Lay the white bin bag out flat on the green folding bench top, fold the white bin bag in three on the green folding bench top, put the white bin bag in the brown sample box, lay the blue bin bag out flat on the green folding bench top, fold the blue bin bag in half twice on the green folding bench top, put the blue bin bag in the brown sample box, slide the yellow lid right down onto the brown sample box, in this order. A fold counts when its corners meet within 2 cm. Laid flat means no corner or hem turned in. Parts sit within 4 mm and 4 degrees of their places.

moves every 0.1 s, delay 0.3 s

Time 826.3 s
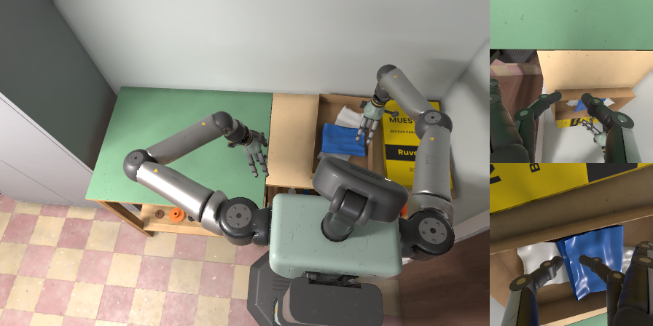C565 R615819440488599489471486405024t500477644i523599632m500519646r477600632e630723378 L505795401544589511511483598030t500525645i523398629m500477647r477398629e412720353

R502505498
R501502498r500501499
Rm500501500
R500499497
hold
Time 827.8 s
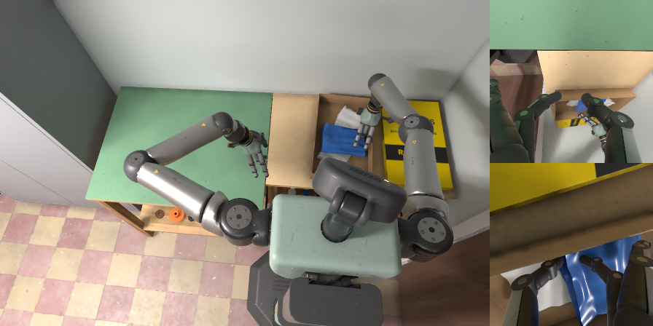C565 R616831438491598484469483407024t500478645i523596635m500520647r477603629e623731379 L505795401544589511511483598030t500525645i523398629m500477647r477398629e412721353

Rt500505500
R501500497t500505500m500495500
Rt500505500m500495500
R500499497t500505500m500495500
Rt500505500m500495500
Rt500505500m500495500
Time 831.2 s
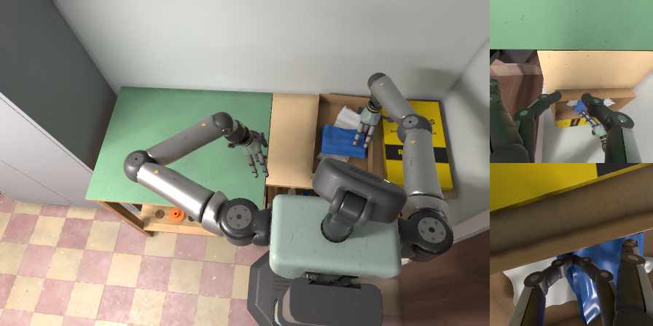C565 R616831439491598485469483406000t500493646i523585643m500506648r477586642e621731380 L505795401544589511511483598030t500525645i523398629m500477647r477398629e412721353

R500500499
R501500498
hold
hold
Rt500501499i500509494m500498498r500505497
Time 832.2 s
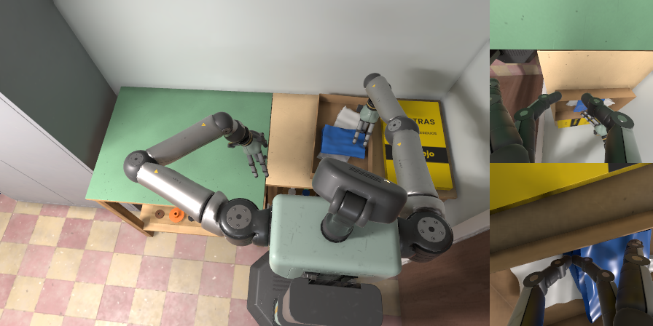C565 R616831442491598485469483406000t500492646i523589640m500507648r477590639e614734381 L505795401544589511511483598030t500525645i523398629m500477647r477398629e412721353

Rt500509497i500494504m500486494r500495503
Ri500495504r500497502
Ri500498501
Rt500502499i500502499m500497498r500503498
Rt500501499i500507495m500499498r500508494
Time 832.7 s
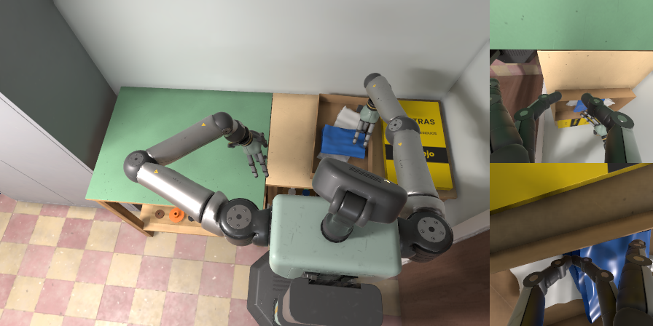C565 R616831442491598485469483406000t500493645i523590639m500505648r477589640e614734380 L505795401544589511511483598030t500525645i523398629m500477647r477398629e412721353

Rt500506497i500509494m500488495r500509494
Rt500508496i500504497m500485494r500505496
Ri500499500r500501499
Rt500509497i500497502m500486494r500499501
Ri500494504
Ri500493504r500501499
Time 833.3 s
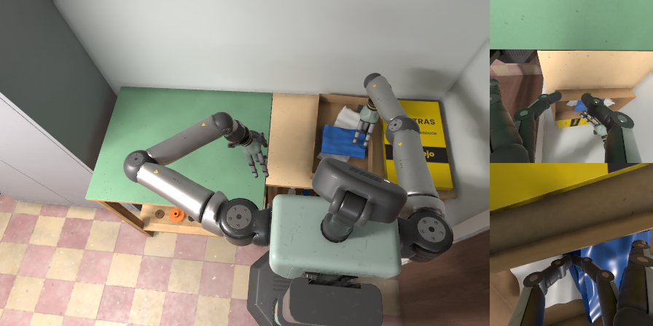C565 R616831442491598485469483406000t500493645i523594637m500506648r477591638e614734380 L505795401544589511511483598030t500525645i523398629m500477647r477398629e412721353

hold
Rt500500499i500501499m500499498r500506496
Ri500509494m500499499r500511492
Ri500512492r500513490
Rt500507497i500506496m500486495r500507494
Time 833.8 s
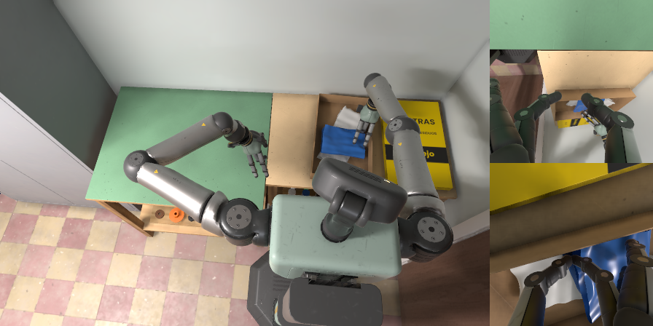C565 R616831442491598485469483406000t500493646i523585642m500506648r477587641e614734380 L505795401544589511511483598030t500525645i523398629m500477647r477398629e412721353

Rt500508497i500496503m500485494r500500499
Rt500508497r500497502
Rt500508497i500493504m500486494r500497502
Rt500509497i500494504r500499501
Ri500494503
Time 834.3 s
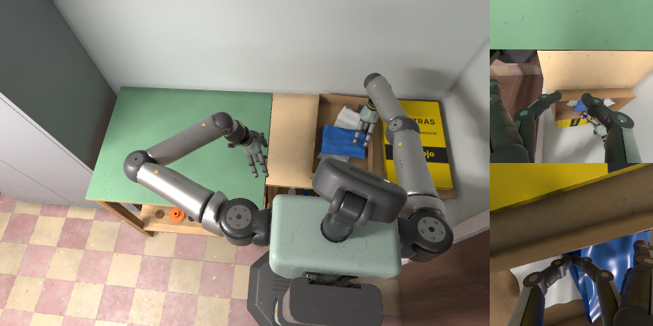C565 R616831442491598485469483406000t500493645i523595636m500506648r477594636e614734380 L505795401544589511511483598030t500525645i523398629m500477647r477398629e412721353

Ri500494503r500501499
Ri500496502
Rt500500499i500501499m500499498r500503497
Ri500510494r500505496
Rt500504498i500514492m500491496r500507495
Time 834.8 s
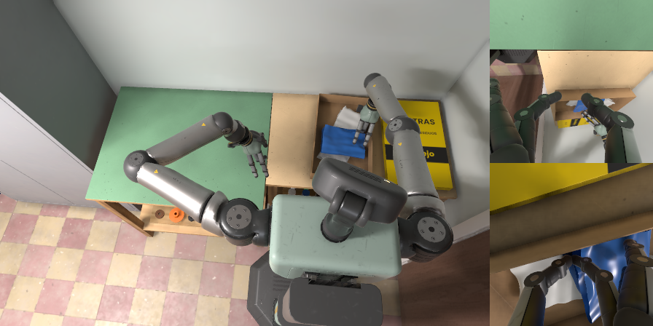C565 R616831442491598485469483406000t500493646i523584642m500506648r477589640e614734380 L505795401544589511511483598030t500525645i523398629m500477647r477398629e412721353

Rt500508497i500509495m500486495r500503498
Rt500508497i500497502m500485494r500495503
Rt500509497i500495503m500485494
Rt500502499m500497498r500493504
Rt500508496i500496502m500486493r500493504
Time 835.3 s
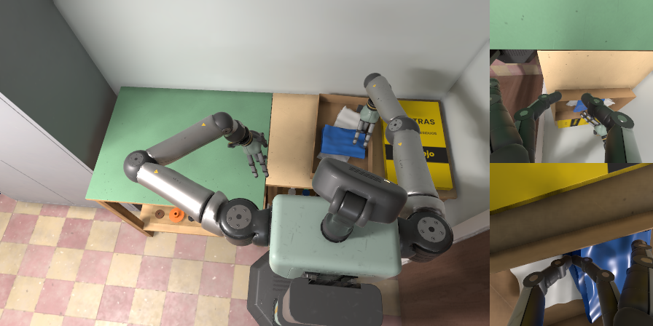C565 R616831442491598485469483406000t500493645i523594636m500506648r477594636e614734380 L505795401544589511511483598030t500525645i523398629m500477647r477398629e412721353

Rt500509496i500494503m500485493r500494504
Ri500493504r500494503
Ri500493504r500495503
Ri500494503
Rr500497501
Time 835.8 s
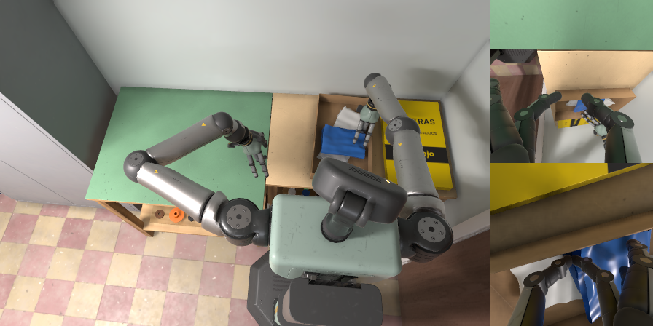C565 R616831442491598485469483406000t500493645i523586641m500506648r477584642e614734380 L505795401544589511511483598030t500525645i523398629m500477647r477398629e412721353

hold
Rt500501499i500508496m500498498r500508496
Ri500515492r500515492
Rt500504498i500516491m500491496r500516491
Rt500507497i500507495m500486495r500507495
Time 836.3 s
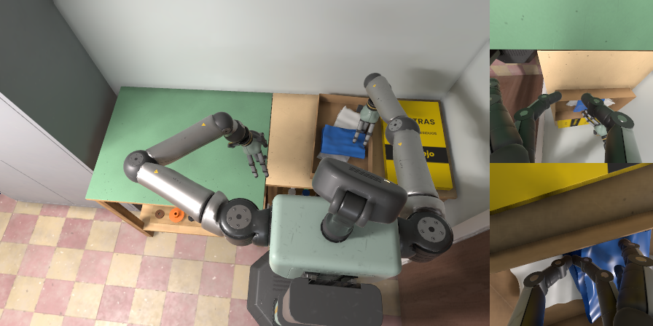C565 R616831442491598485469483406000t500493645i523578645m500506648r477578645e614734380 L505795401544589511511483598030t500525645i523398629m500477647r477398629e412721353

Rt500509497i500500499m500484494r500499501
Ri500497502r500496503
Ri500493504r500493504
Rt500501499i500496503m500499498r500501499
Rt500500499i500503498m500500498r500506495
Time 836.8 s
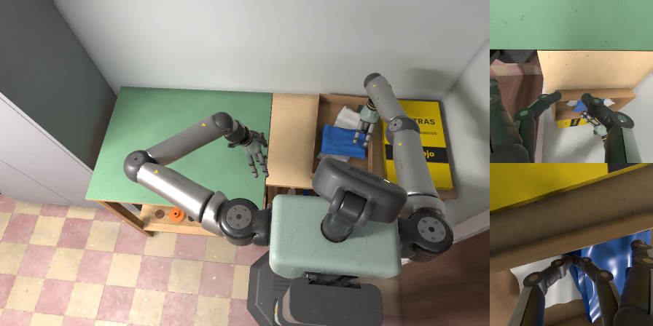C565 R616831442491598485469483406000t500493645i523592638m500505648r477592638e614734380 L505795401544589511511483598030t500525645i523398629m500477647r477398629e412721353

R501498496t500497500i500507496m500502499r500509494
R501496495501500500500t500491500i500510493m500507500r500509494
R500494494502500499500t500486500i500510492m500513500r500508493e520489498
R499491494503500499500t500486499i500505495m500513499e528484496
R500489494504500499500i500504497
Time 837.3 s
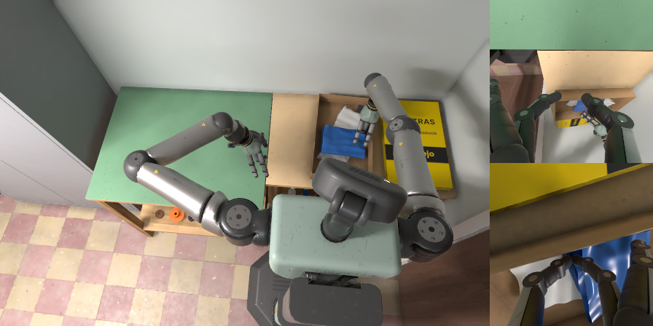C565 R616831442491598485469483406000t500492645i523592638m500508648r477594636e614734380 L505795401544589511511483598030t500525645i523398629m500477647r477398629e412721353

R500489494505500499500t500495500i500504496r500502498
R499492493505500499500i500506494m500501500r500505496
R498496493504500499500i500504496
R498498493504500499500i500502498
R499499493504500499500
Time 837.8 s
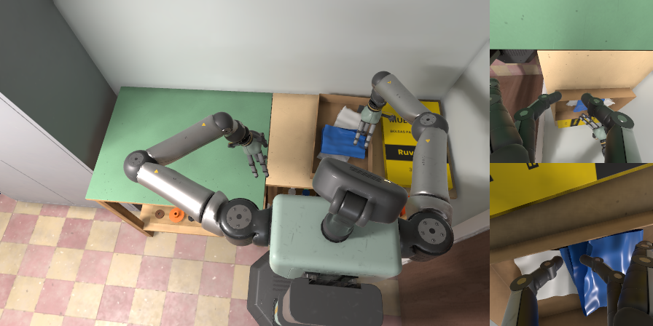C565 R616826440494599492469490405026t500477645i523598633m500521647r477597634e631726378 L505795401544589511511483598030t500525645i523398629m500477647r477398629e412720353

R500500492504500499500
R499500492504500499500i500505495
R499501493503500499500
R499503495503500499500
R500507496503500499500
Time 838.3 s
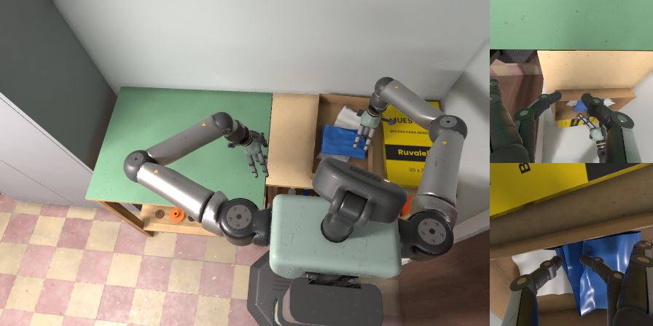C565 R615826436496600500469498405027t500477645i523597634m500521647r477602630e642723373 L505795401544589511511483598030t500525645i523398629m500477647r477398629e412720353

R500509497502500499500
R500509498502500499500
R501508499
R501506498501500500500
R500504498t500501500m500499500
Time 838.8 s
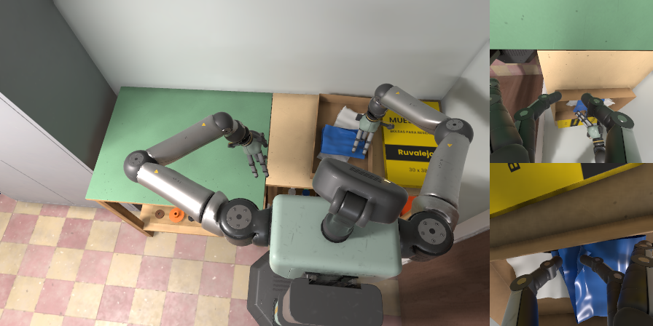C565 R614829435498600504469504405027t500477645i523598633m500521647r477602630e646725371 L505795401544589511511483598030t500525645i523398629m500477647r477398629e412720353

Rt500505500m500496500
Rm500495500
R501499498499500501500t500505500m500495500
R501499497498500501500t500505500m500495500
R500499497498500501500t500505500m500495500
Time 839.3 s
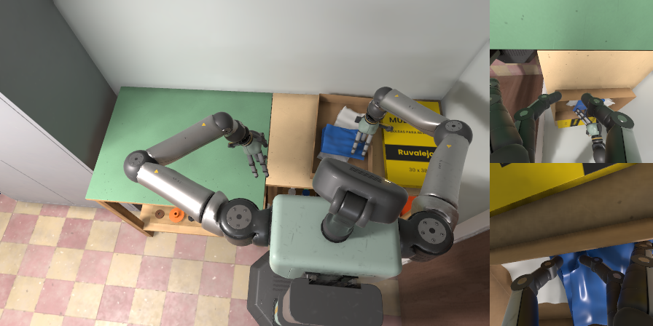C565 R614832435498600506469505405022t500479645i523598633m500519647r477602630e646726371 L505795401544589511511483598030t500525645i523398629m500477647r477398629e412720353

R499499496497500501500t500505500m500495500
R500499496497500501500t500505500m500495500
R500499496497500501500t500505500m500495500
R500499496497500501500t500505500m500495500
R500500496497500501500t500505500m500495500
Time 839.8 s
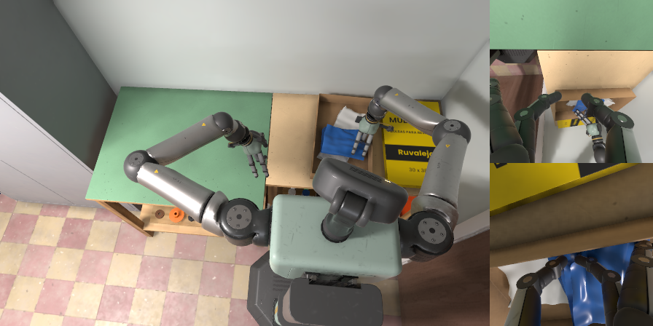C565 R614832433497600501469500405009t500486645i523598633m500512647r477602630e645727371 L505795401544589511511483598030t500525645i523398629m500477647r477398629e412720353

R501500496497500501500t500505500m500494500
R500499497498500501500t500506500m500494500
R500499497t500506499m500494499
R500499497499500500500t500506499
Rt500505498i500504496m500491496
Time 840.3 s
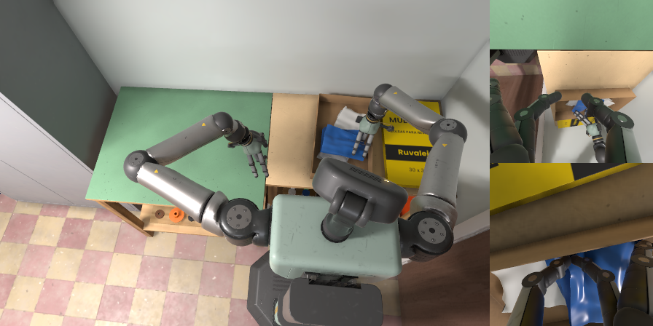C565 R614832432495600496469494405000t500491645i523598633m500506647r477602630e643727372 L505795401544589511511483598030t500525645i523398629m500477647r477398629e412720353

Rt500509496i500501499m500485493r500497502
Ri500497502r500493506
Ri500495504r500492507
Ri500496503r500494505
Ri500498502r500495503
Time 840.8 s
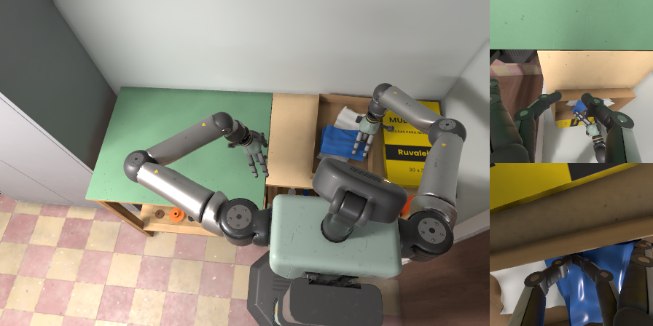C565 R614832431495600495469493405000t500493646i523596634m500506648r477599632e643727373 L505795401544589511511483598030t500525645i523398629m500477647r477398629e412720353

Ri500498501r500496503
hold
hold
Ri500502499
R500500500
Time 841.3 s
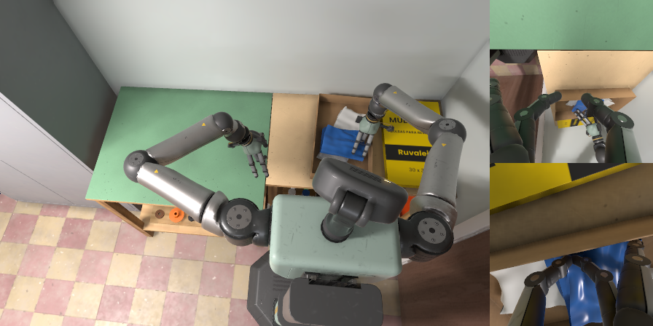C565 R614832431495600495469493405000t500493646i523588640m500506648r477588641e643727373 L505795401544589511511483598030t500525645i523398629m500477647r477398629e412720353

R500500501
hold
hold
hold
R501497498
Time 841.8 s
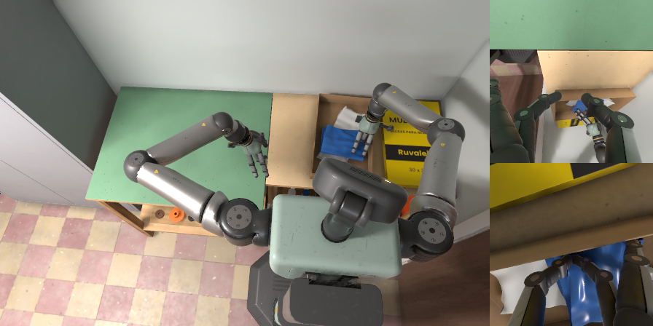C565 R614832432495600495469493405000t500493646i523588641m500506648r477589640e642727373 L505795401544589511511483598030t500525645i523398629m500477647r477398629e412720353

R501495499
R501492499
R500489499
R500486501
R499484503499500501500
R499482507t500502497i500504497m500492495r500503498
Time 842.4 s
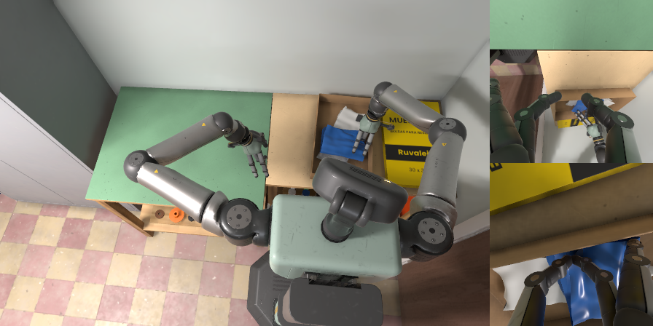C565 R614830432495600495469493405000t500493646i523588640m500506648r477589640e642726373 L505795401544589511511483598030t500525645i523398629m500477647r477398629e412720353

R498480513499500501500t500503498i500508494m500494497r500504497
R498480518499499502500t500498499i500513490m500501498r500511491
R496482521500498504500t500495500i500513490m500505499
R494484523502497507500t500492500m500508499r500510492
R494488523504497510500t500489500i500504496m500511500r500507495
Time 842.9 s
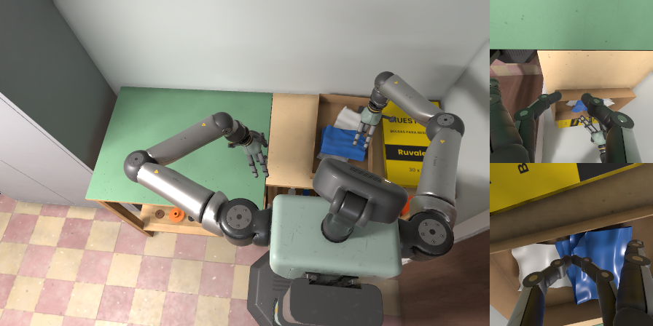C565 R613821437493600493469491405000t500492645i523591638m500506648r477591639e639722375 L505795401544589511511483598030t500525645i523398629m500477647r477398629e412720353

R494491522505497511500t500488500i500503497m500512500r500507494
R494493519505496510500t500490500i500503497m500510500r500504497
R496495513504497507500t500493500
R497496508503498505500
hold
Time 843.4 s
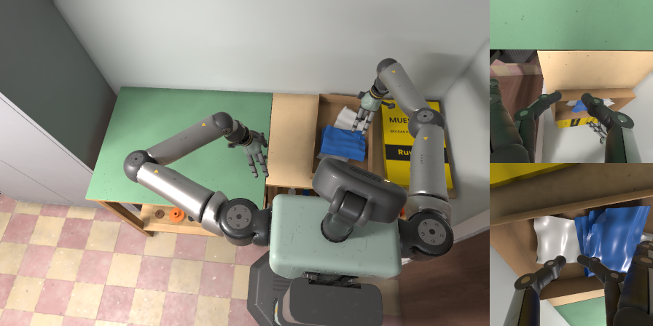C565 R610814451478597497476491403020t500481645i523599632m500518647r477601630e627722379 L505795401544589511511483598030t500525645i523398629m500477647r477398629e412720353

Ri500504496
hold
hold
hold
hold
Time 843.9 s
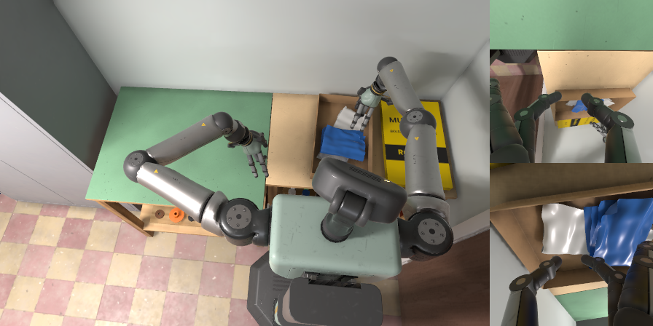C565 R608813454472596499479493402029t500476645i523600632m500523647r477602629e622724380 L505795401544589511511483598030t500525645i523398629m500477647r477398629e412720353

R500499496
hold
hold
hold
R501501493499501499500t500501500i500503498m500499500
R502502489499502498500
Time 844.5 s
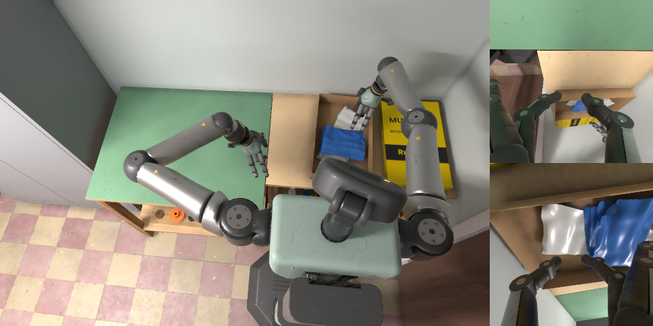C565 R608813454472596499479493402030t500476645i523600632m500523647r477603629e622724380 L505795401544589511511483598030t500525645i523398629m500477647r477398629e412720353

R504504484498503496500e519496495
R506506478497505493500m500499500
R506508474496506492500
R507509472495507491500
R507511472495507491500
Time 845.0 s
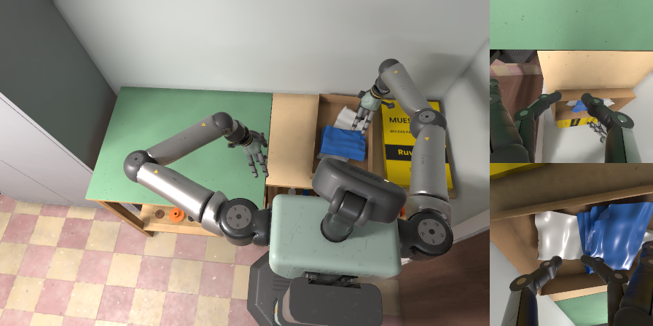C565 R609815450477597498475492404028t500476645i523602630m500522647r477603629e628722379 L505795401544589511511483598030t500525645i523398629m500477647r477398629e412721353

R506511472496506491500e510499497
R505511476497505493500e506496497
R505511480497503495500
R503511485498502498500
R502510489
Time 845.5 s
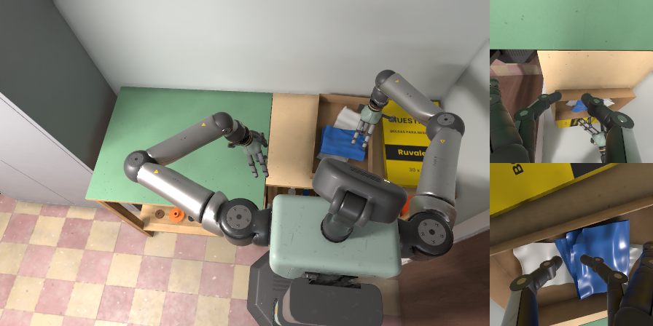C565 R613821435493599493462490408027t500476645i523602629m500521647r477603629e639721375 L505795401544589511511483598030t500525645i523398629m500477647r477398629e412721353

R501507493500500500500
R501504495
hold
R500500498
hold
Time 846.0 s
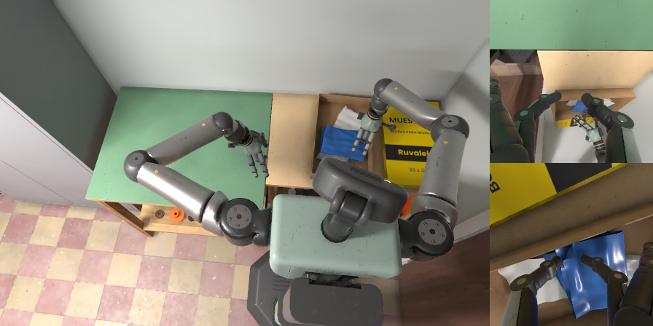C565 R615826429496599491459490409027t500476645i523602629m500521647r477603629e642722373 L505795401544589511511483598030t500525645i523398629m500477647r477398629e412720353

hold
hold
hold
R501499500
hold
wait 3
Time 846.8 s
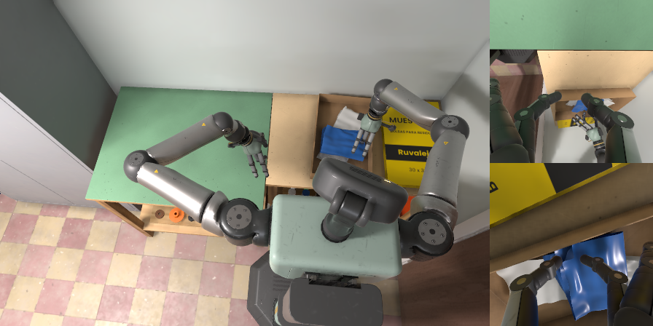C565 R615826429496599491459490409027t500476645i523602629m500521647r477603629e643723373 L505795401544589511511483598030t500525645i523398629m500477647r477398629e412720353

R500504499501500499500
R499509499503500499500
R499511499503500499500
R500510499503500499500
R500505499502500499500
R500501498
hold
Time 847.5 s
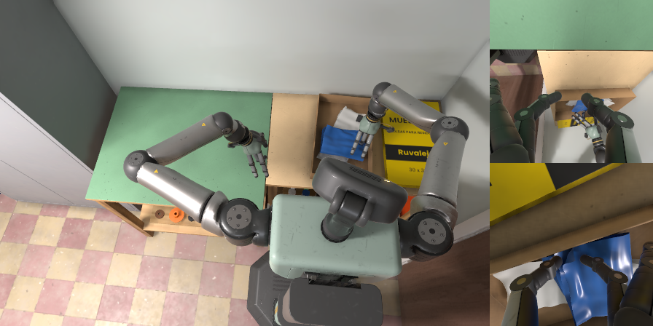C565 R614830429497600493459493409027t500476645i523602629m500521647r477603629e643725373 L505795401544589511511483598030t500525645i523398629m500477647r477398629e412720353

Rt500502500m500498500
R501499499t500506500m500495500
hold
Rt500506500m500495500
Rt500506500m500495500
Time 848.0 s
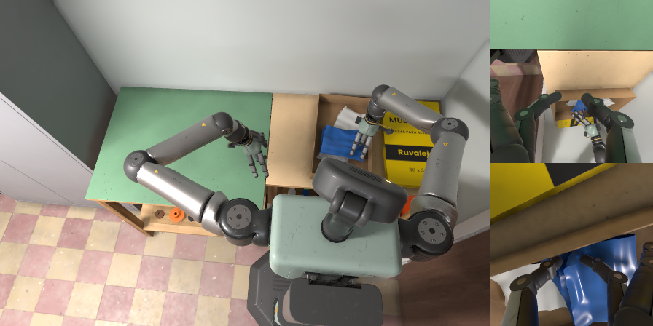C565 R614831429498600495459495409027t500477645i523602629m500521647r477603629e643725372 L505795401544589511511483598030t500525645i523398629m500477647r477398629e412720353

Rt500506500m500495500
Rt500506500m500495500
Rt500506500m500495500
Rt500506500m500495500
Rt500506500m500495500
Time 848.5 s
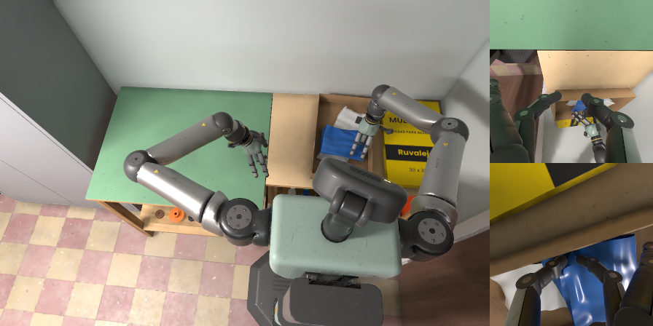C565 R614831429498600495459495409011t500485645i523602629m500514647r477603629e643725372 L505795401544589511511483598030t500525645i523398629m500477647r477398629e412720353

Rt500506500m500495500
Rt500506500m500494500
Rt500506499m500494499
Rm500492499
Rt500506497i500499501m500491496r500499501
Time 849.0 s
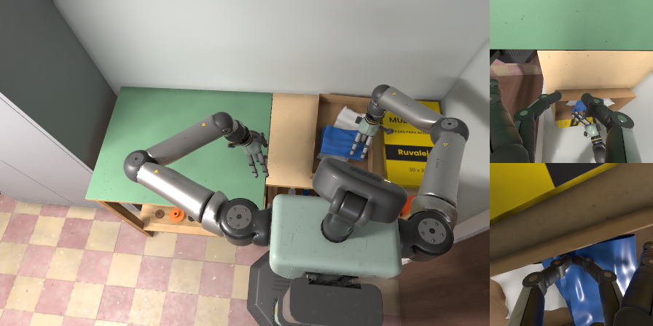C565 R614831429498600495459495409000t500492646i523602629m500508647r477603629e643725372 L505795401544589511511483598030t500525645i523398629m500477647r477398629e412720353

Rt500510495i500494505m500486493r500494505
Rt500511495m500486493
Ri500494505r500494505
Rt500510496i500494505r500494505
Ri500494505r500494505
Ri500493505r500493505
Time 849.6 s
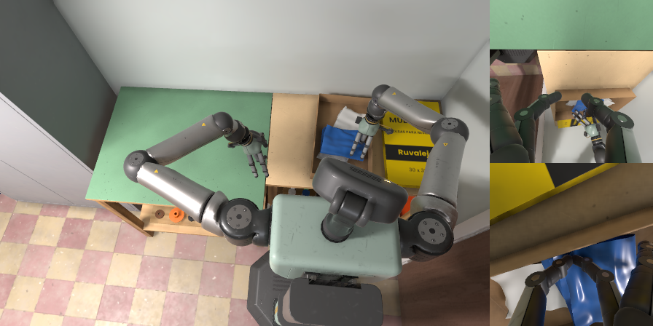C565 R614831429498600495459495409000t500494646i523598633m500507648r477598633e643725372 L505795401544589511511483598030t500525645i523398629m500477647r477398629e412720353

hold
R501499500499500501500
Ri500497502r500497502
R500500499i500496502r500497502
Rr500497502
